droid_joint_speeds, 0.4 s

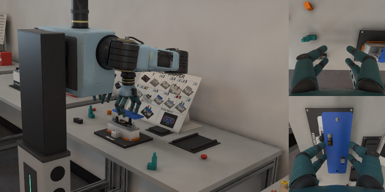R joints 81 2 -100 94 -100 80 -88, 358 83 937, 0 0 -100, 100 1 0, 52, tips 18 -33 131, 19 35 131, -19 35 131, -19 -34 131. L joints 86 80 -103 127 -101 77 -40, 362 300 953, 0 0 -100, 1 -100 0, 46, tips 18 31 131, 19 -31 132, -19 -30 132, -19 31 131. Torso joints 770. Base. Camera -663 -1141 1422, 66 71 -25, 74 -67 4

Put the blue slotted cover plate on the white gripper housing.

[-0.02, -0.01, -0.03, 0.08, -0.04, -0.01, 0.10, 0.67, 0.000, 0.000, 0.000, 0.000, 0.000, 0.000, 0.000, 0.000, 0.000, 0.000, 0.000, 0.000, 0.00, 0.00, 0.00, -0.01, 0.00, 0.00, 0.00, 0.59, 0.000, 0.000, 0.000, 0.000, 0.000, 0.000, 0.000, 0.000, 0.000, 0.000, 0.000, 0.000, 0.000, 0.000, 0.000, 0.000]
